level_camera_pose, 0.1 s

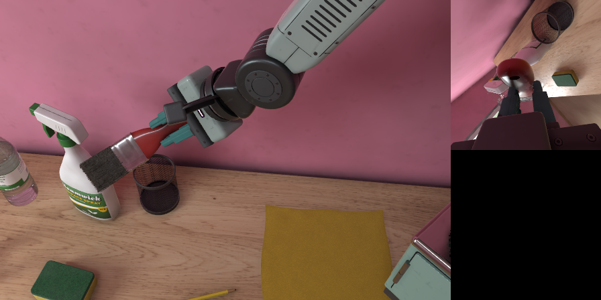R -92 503 453, -66 72 22, 52 65 -56, 22. Camera 1583, 0 77 63, 100 0 0
R477626363434572522552565444022

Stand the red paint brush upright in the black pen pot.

R476625364435572523563569464000
